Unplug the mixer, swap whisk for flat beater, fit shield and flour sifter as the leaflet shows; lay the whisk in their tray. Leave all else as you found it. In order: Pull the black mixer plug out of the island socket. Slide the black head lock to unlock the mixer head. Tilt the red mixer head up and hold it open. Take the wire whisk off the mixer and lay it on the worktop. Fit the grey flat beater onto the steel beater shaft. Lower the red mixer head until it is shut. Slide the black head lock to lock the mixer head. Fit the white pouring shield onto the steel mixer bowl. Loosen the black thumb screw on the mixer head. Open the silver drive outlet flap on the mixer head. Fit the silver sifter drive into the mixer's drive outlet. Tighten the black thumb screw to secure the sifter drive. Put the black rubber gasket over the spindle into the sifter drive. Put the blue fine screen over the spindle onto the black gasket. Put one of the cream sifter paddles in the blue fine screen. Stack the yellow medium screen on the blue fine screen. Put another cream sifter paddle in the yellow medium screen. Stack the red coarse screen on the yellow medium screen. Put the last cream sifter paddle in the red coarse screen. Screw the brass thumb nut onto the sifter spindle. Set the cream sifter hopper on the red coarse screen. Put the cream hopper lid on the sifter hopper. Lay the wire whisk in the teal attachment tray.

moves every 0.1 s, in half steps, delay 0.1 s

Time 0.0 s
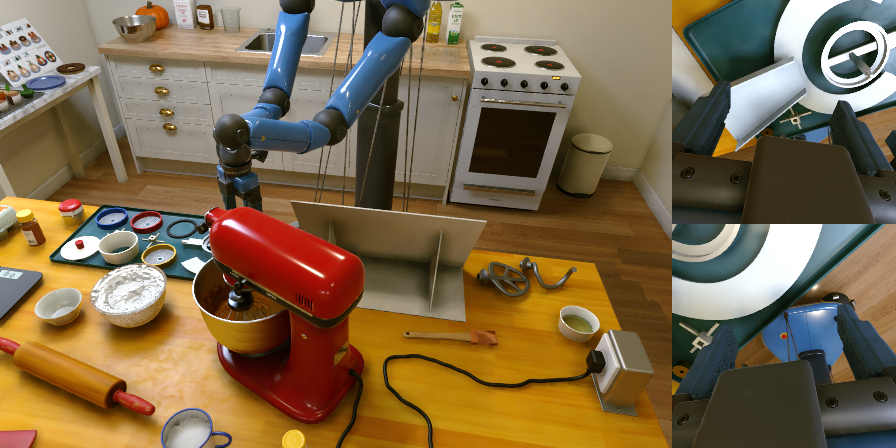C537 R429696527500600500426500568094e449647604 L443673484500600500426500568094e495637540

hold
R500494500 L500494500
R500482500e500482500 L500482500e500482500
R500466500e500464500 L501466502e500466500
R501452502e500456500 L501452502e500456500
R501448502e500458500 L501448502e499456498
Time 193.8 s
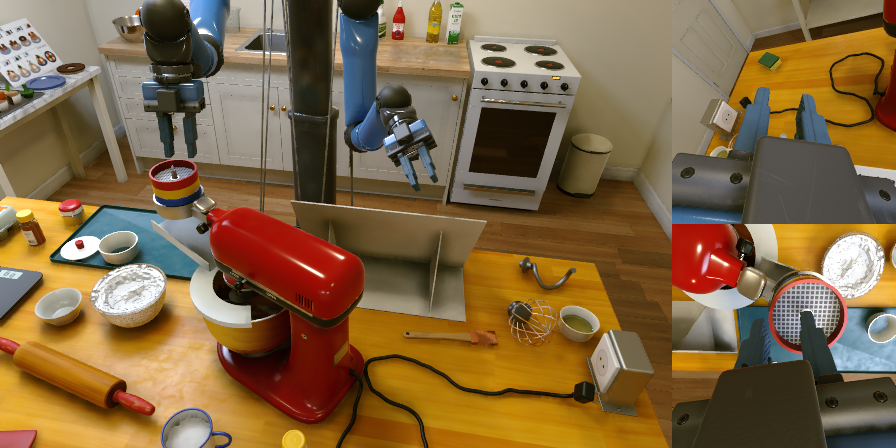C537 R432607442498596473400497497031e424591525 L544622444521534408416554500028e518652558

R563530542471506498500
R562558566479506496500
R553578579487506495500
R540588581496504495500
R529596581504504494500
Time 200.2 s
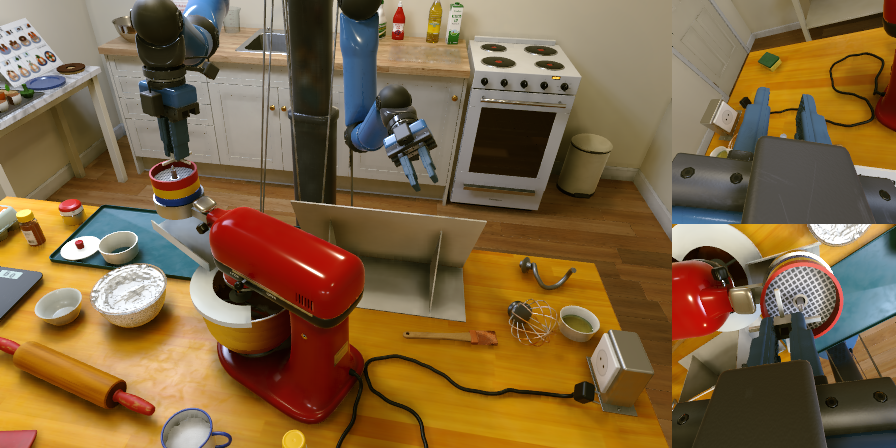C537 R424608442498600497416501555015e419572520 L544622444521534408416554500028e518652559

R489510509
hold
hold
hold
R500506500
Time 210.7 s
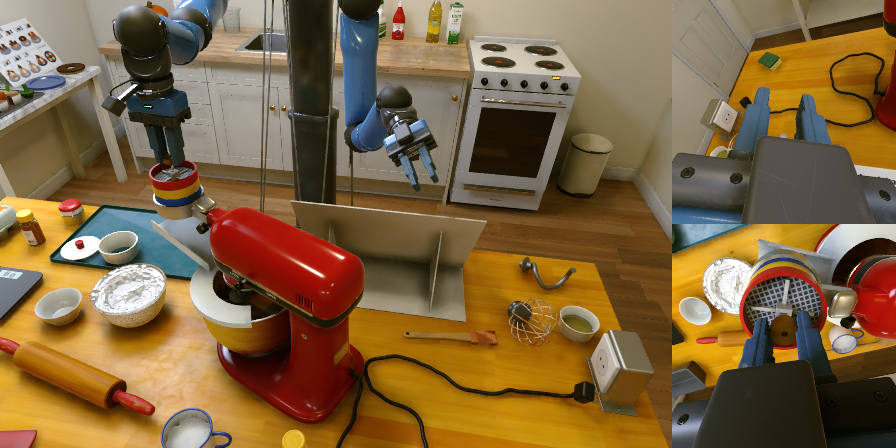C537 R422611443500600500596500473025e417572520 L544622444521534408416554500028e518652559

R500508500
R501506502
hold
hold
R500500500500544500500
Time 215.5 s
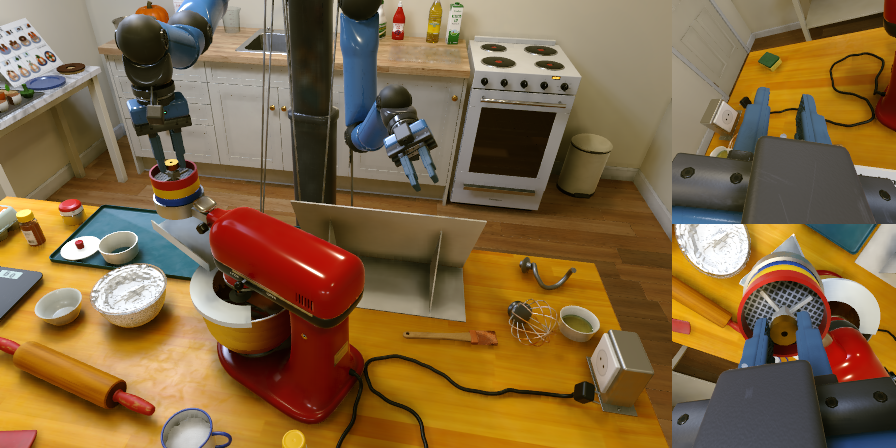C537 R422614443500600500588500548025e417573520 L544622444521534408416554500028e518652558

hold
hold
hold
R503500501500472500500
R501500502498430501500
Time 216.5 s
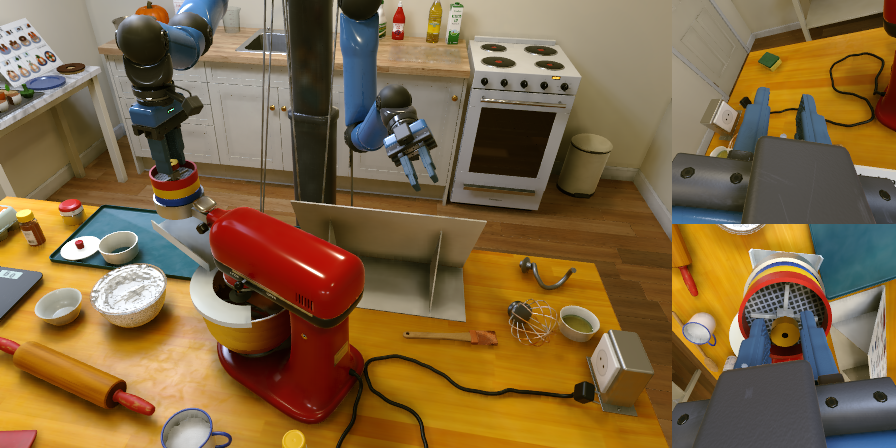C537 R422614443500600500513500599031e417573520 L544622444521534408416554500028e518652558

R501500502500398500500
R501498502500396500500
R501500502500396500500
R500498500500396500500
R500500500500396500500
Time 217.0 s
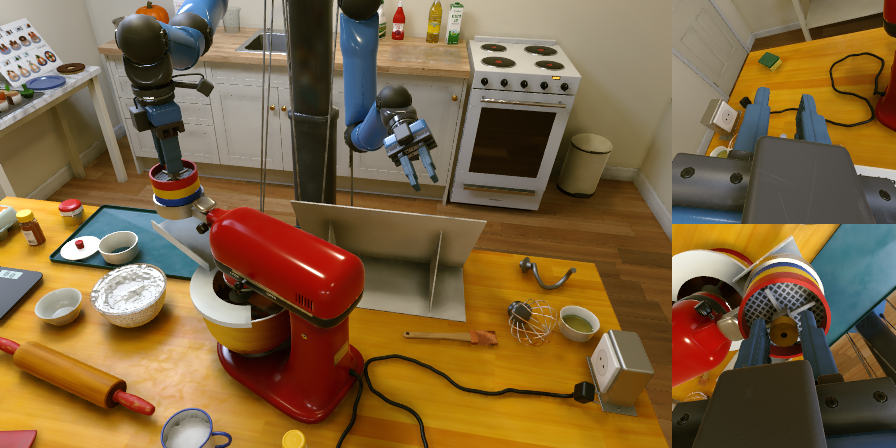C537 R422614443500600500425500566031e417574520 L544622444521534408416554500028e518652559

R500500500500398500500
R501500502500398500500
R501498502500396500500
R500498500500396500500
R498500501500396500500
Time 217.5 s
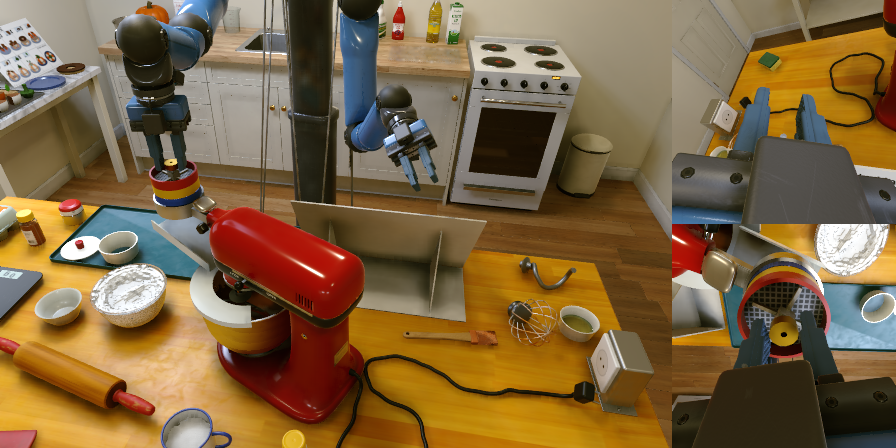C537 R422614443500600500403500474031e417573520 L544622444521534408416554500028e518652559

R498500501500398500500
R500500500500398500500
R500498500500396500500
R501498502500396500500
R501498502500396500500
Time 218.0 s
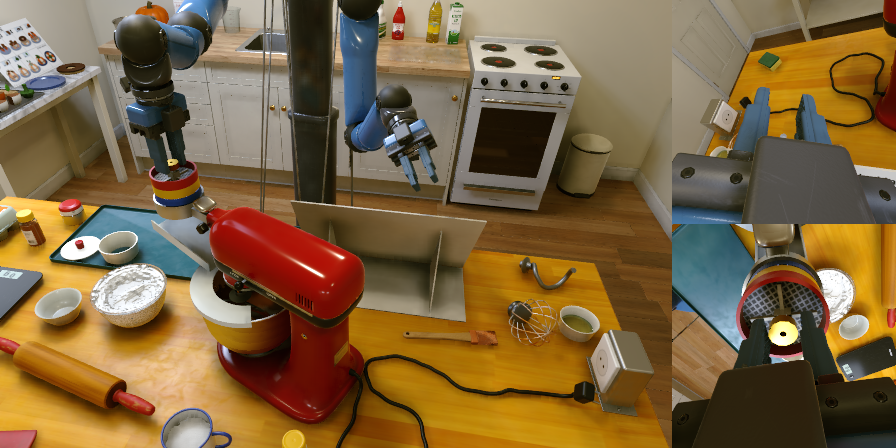C537 R422614443500600500468500405031e417573520 L544622444521534408416554500028e518652559

R500500500498396501500
R500500500498398501500
R500500500500398500500
R500500500500396500500
R500498500500396500500
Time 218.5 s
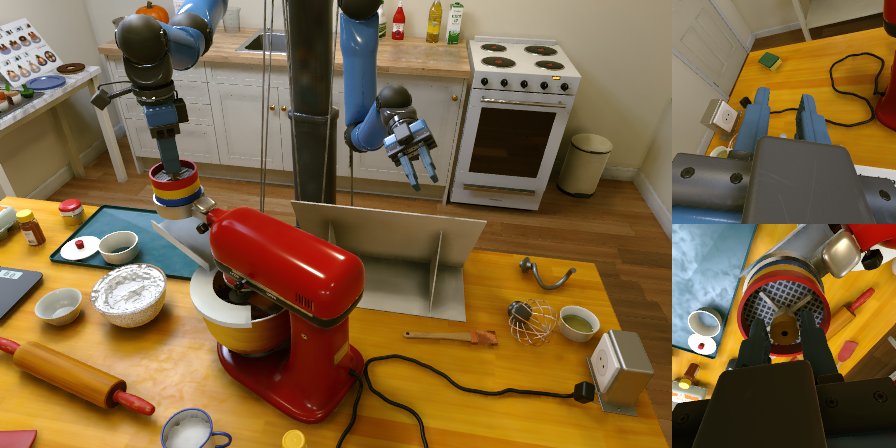C537 R422614443500600500553500415031e417573520 L544622444521534408416554500028e518652559

R501498502500398500500
R501498502500424500500
R500500500500466500500
hold
hold
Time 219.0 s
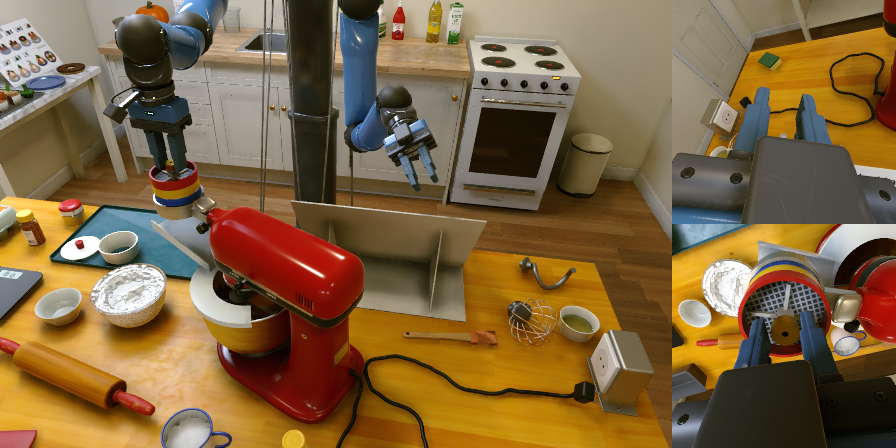C537 R422613443500600500596500473031e417573520 L544622444521534408416554500028e518652559

R499500503500500500469
hold
hold
hold
hold
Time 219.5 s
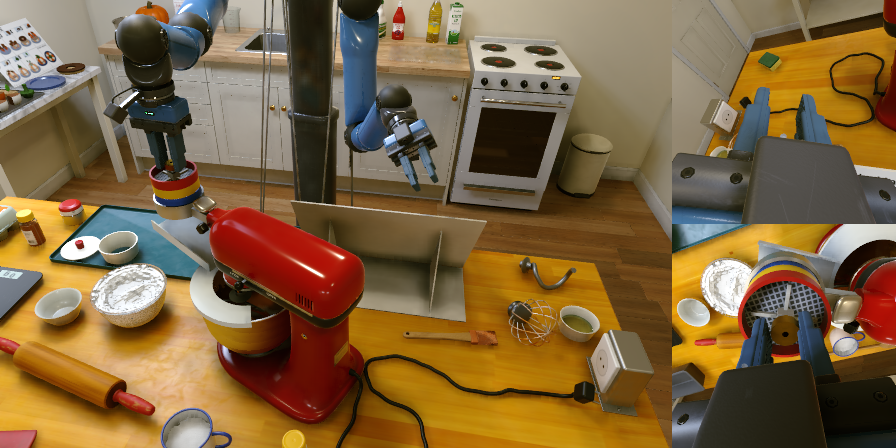C537 R422614443500600500596500473025e417574520 L544622444521534408416554500028e518652559

hold
R498498501500502500500
R498498501500528500500
R498500501500570500500
R498500501500596500500
R498500501500602500500
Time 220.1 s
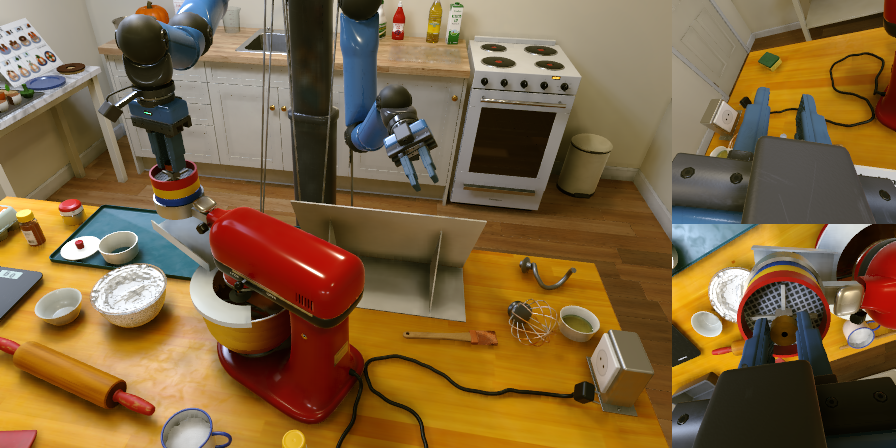C537 R422614443500600500581500442025e417574520 L544622444521534408416554500028e518652559

R498500501500602500500
R498500501500604500500
R498500501500604500500
R498500501500604500500
R498500501500604500500
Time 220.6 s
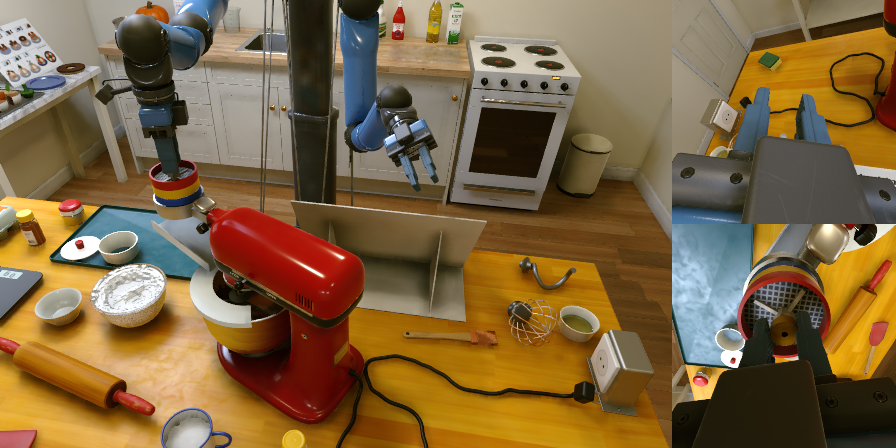C537 R422614443500600500497500400025e417573520 L544622444521534408416554500028e518652559

R498500501500604500500
R498500501500604500500
R498500501500602500500
R498500501500604500500
R498500501500604500500
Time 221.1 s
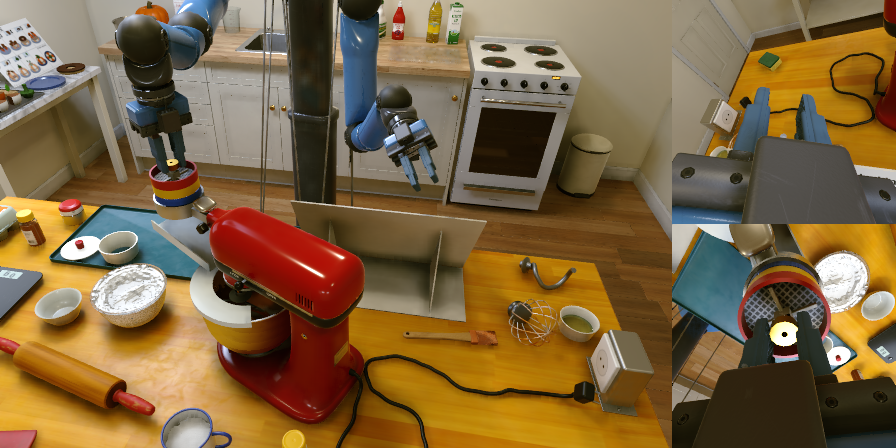C537 R422614443500600500416500447025e417573520 L544622444521534408416554500028e518652559

R498500501500604500500
R498500501500604500500
R498500501500604500500
R498500501500602500500
R498500501500602500500
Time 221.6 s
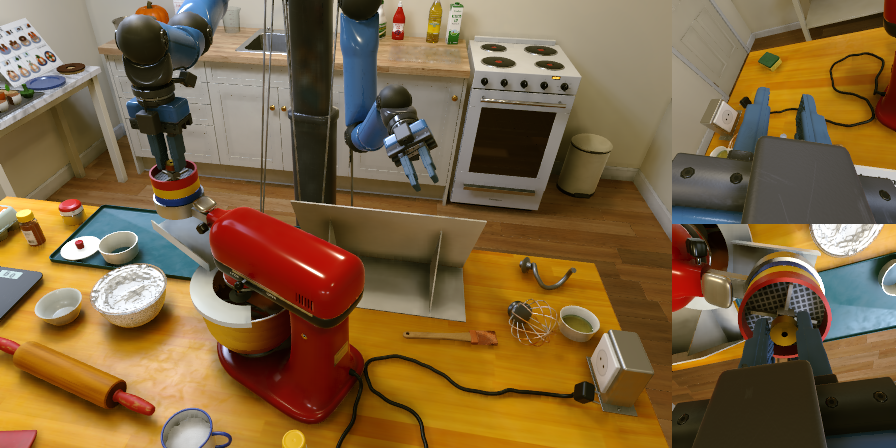C537 R422614443500600500409500541025e417573520 L544622444521534408416554500028e518652559

R498500501500604500500
R498500501500604500500
R498500501500604500500
R498500501500604500500
R498500501500604500500
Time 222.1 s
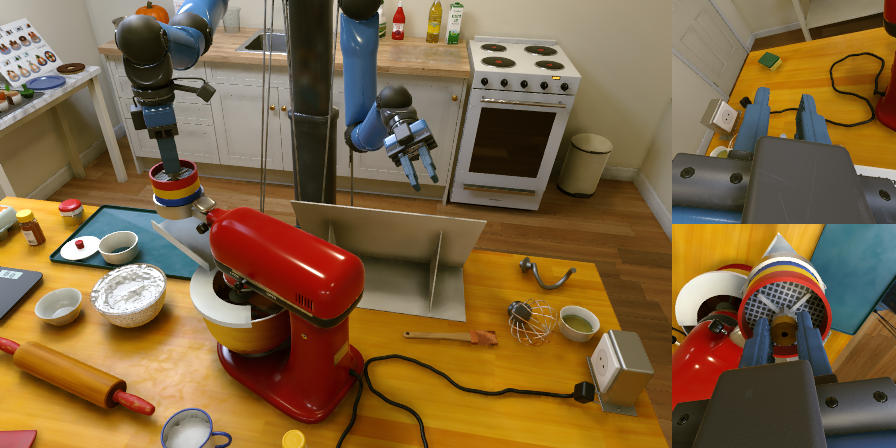C537 R422614443501600500483500599025e417574520 L544622444521534408416554500028e518652559

R498500501501602502500
R498500501501604502500
R498500501500604500500
R498500501500602500500
R498500501500576500500
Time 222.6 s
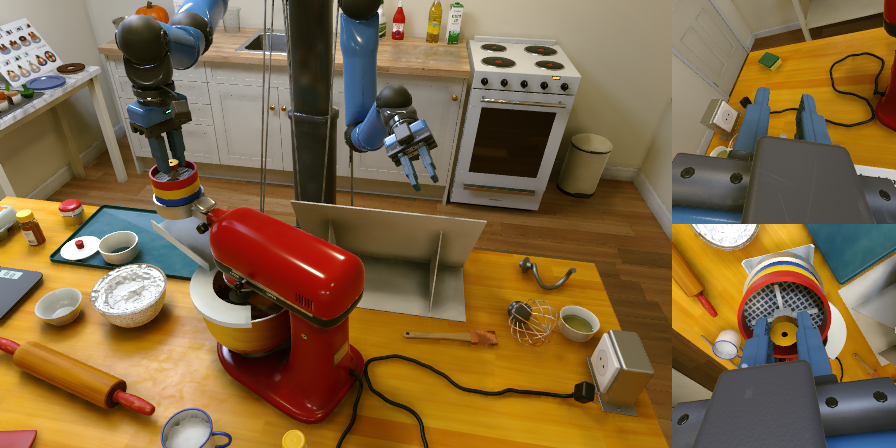C537 R422614443500600500573500569025e417573520 L544622444521534408416554500028e518652559

R498500501500534500500
hold
hold
R498500501500500500510
R498500501500500500506
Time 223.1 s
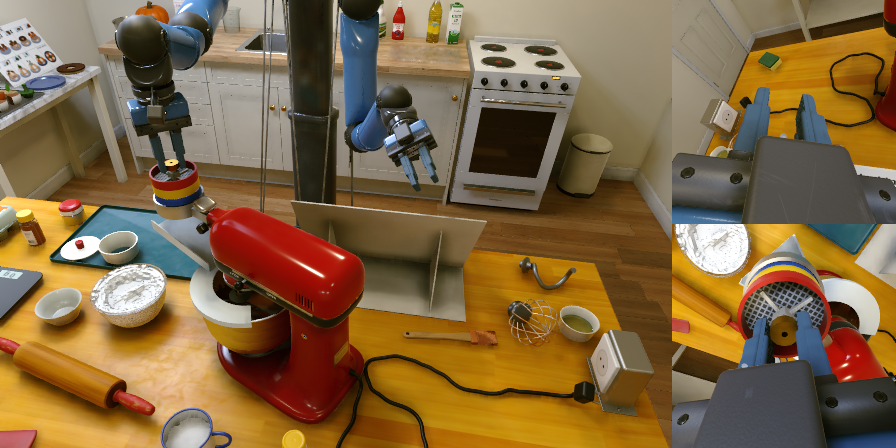C537 R422614443500600500587500549025e417573520 L544622444521534408416554500028e518652559

hold
hold
R500500500500490500500
R500500500500452500500
R501498502500414500500
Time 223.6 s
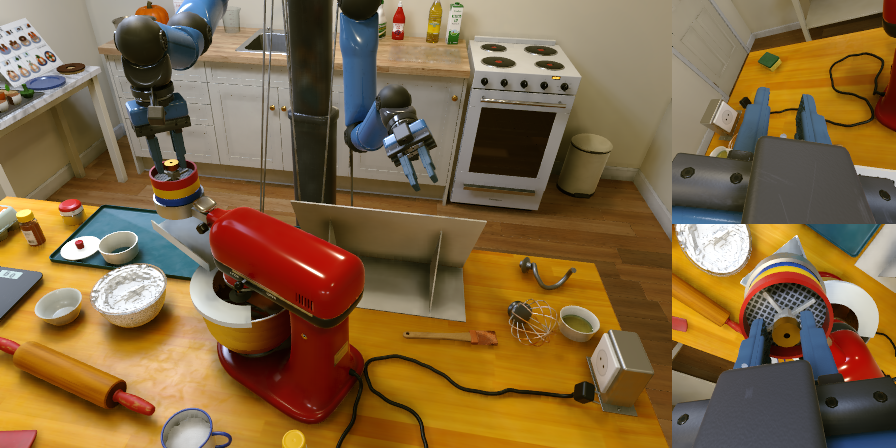C537 R422614443500600500583500555031e417573520 L544622444521534408416554501028e518652558

R501498502500400500500
R500500500500396500500
R500500500500396500500
R500498500500396500500
R501498502500398500500
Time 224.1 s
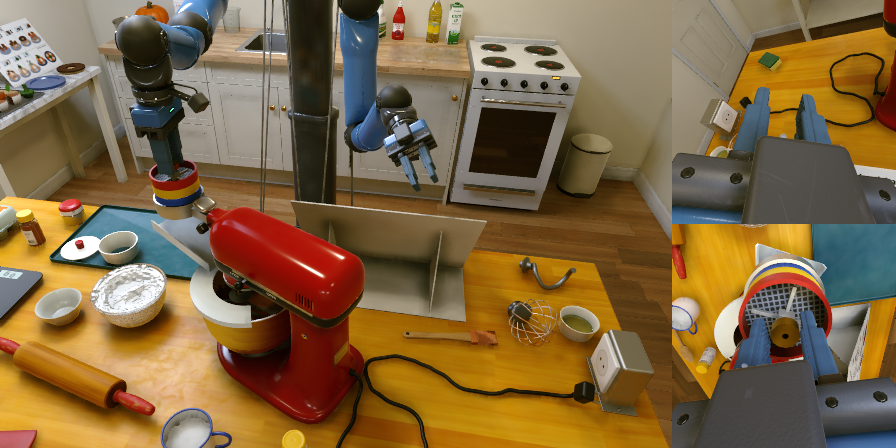C537 R422614443500600500493500600031e417573520 L544622444521534408416554500028e518652559

R501498502499398498500
R500500500500396500500
R500500500500396500500
R501500502500396500500
R498500501500396500500
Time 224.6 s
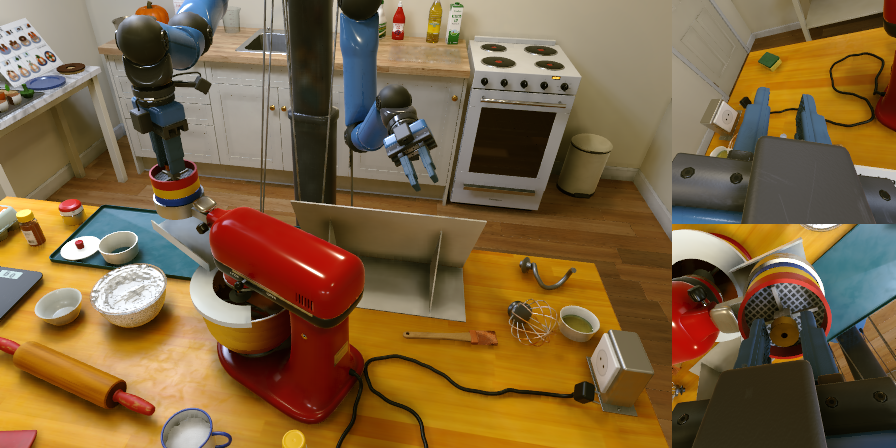C537 R422614443500600500413500550031e417574520 L544622444521534408416554500028e518652559

R500500500500396500500
R500498500500398500500
R501498502500398500500
R501498502500396500500
R500500500500396500500
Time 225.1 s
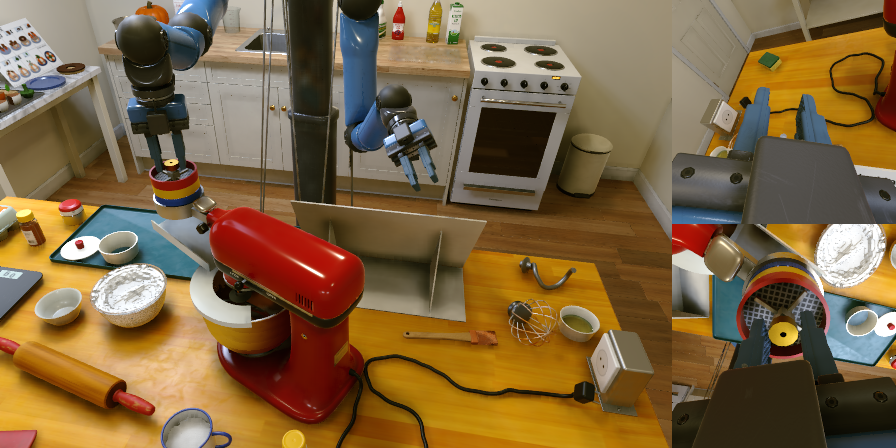C537 R422614443500600500406500465031e417574520 L544622444521534408416554500028e518652559

R500500500500398500500
R500500500500396500500
R500500500500396500500
R498498501500396500500
R499498503500398500500
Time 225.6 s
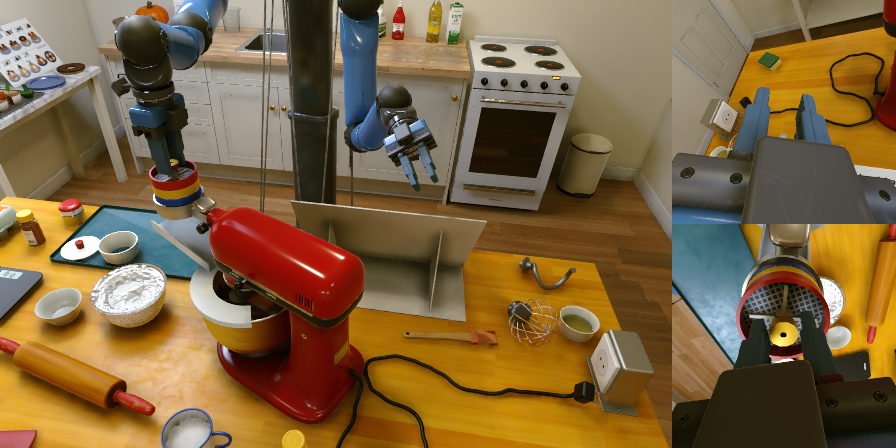C537 R422614443500600500487500401031e417573520 L544622444521534408416554500028e518652559

R501498502500398500500
R500500500500396500500
R500500500500396500500
R500500500500398500500
R500498500500396500500
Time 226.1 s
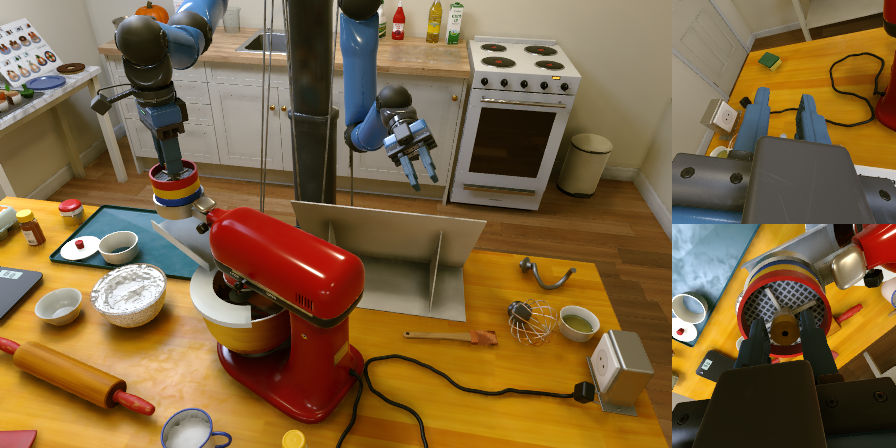C537 R422614443500600501575500434031e417573520 L544622444521534408416554500028e518652559

R500498500499406498500
R501498502499444498500
hold
hold
R500500500
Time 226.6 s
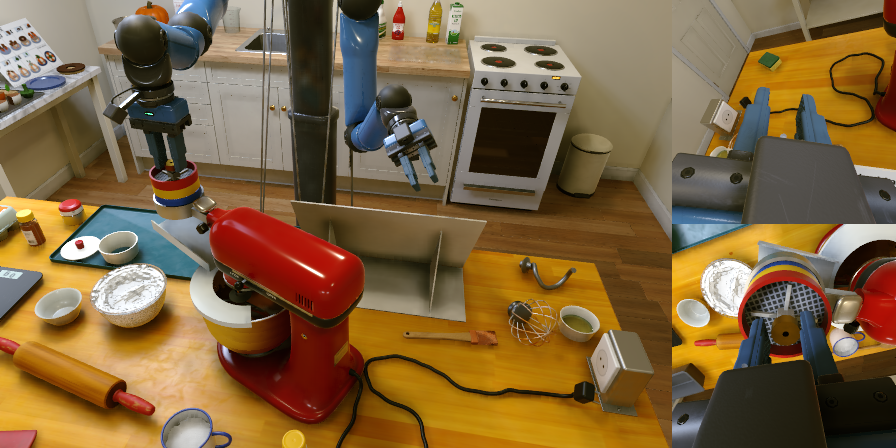C537 R422614443500600500596500473031e417573520 L544622444521534408416554500028e518652559

hold
R500500500500500500469
hold
hold
hold
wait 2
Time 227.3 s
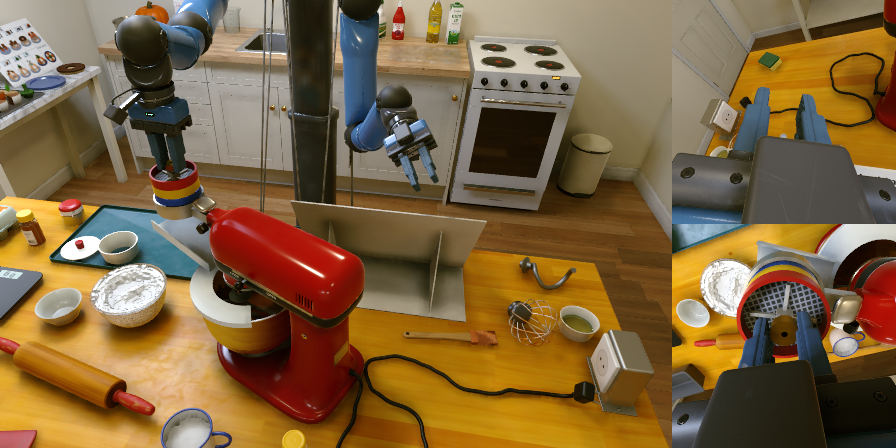C537 R422614443500600500596500473025e417573520 L544622444521534408416554500028e518652559

R498498501498510501500
R498498501500548500500
R498498501500586500500
R498500501501600502500
R498500501501602502500
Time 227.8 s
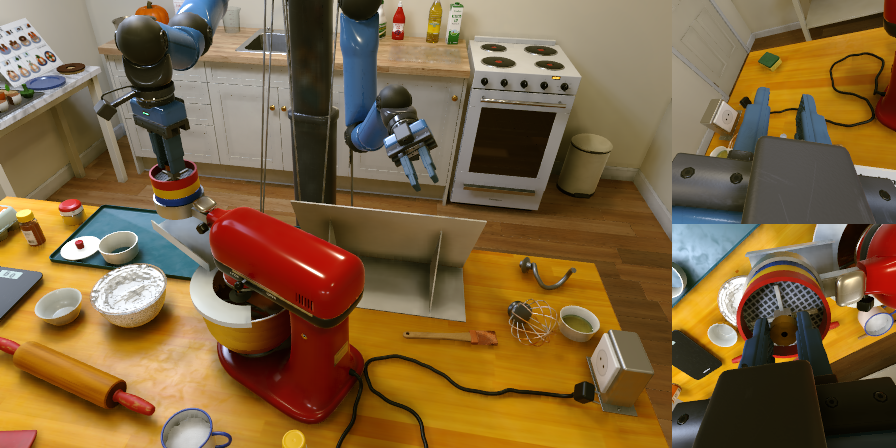C537 R422614443500600500569500427025e417573520 L544622444521534408416554500028e518652559

R498500501500604500500
R498500501500604500500
R498500501501604502500
R500500500500602500500
R500500500500604500500
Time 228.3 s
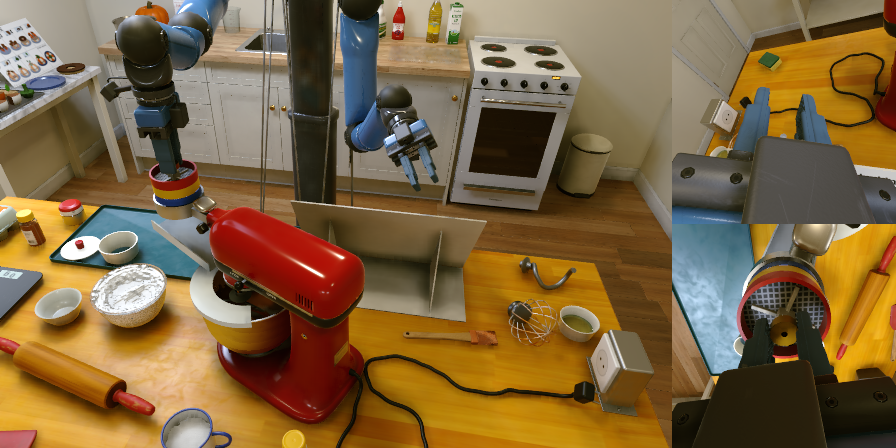C537 R422614443500600500478500402025e417574520 L544622444521534408416554500028e518652559

R498500501500604500500
R500500500500604500500
R500500500500604500500
R500500500500604500500
R497500499500602500500
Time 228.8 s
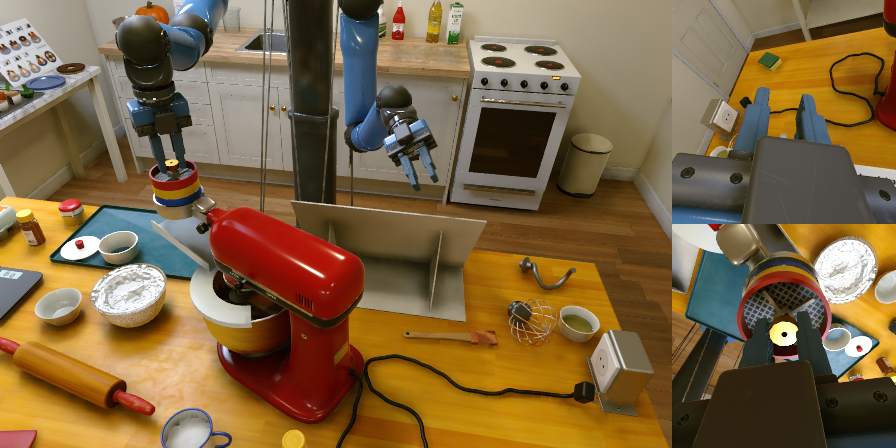C537 R422614443500600500407500464025e417574521 L544622444521534408416554500028e518652559

R497500499500602500500
R497500499500604500500
R497500499500604500500
R497500499500604500500
R497500499500604500500
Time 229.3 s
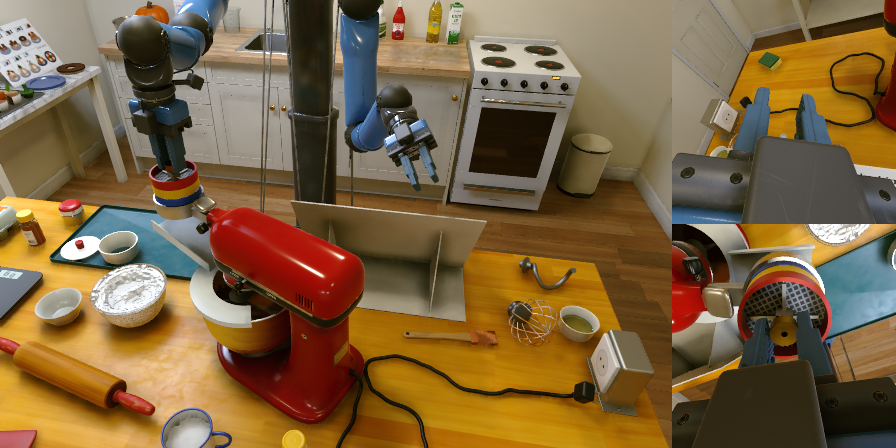C537 R422614443500600500418500558025e417573520 L544622445521534408416554500028e518652559

R497500499500604500500
R497500499500604500500
R497500499500604500500
R497500499498604501500
R496500500498604501500
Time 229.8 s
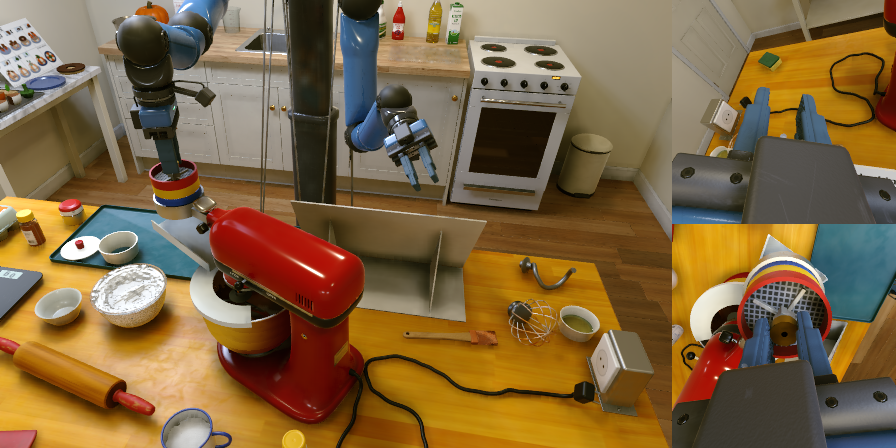C537 R423614443500600500503500600025e417574520 L544622444521534408416554500028e518652559

R496500500500604500500
R496500502500604500500
R496500502500602500500
R496500502500592500500
R496500502500556500500
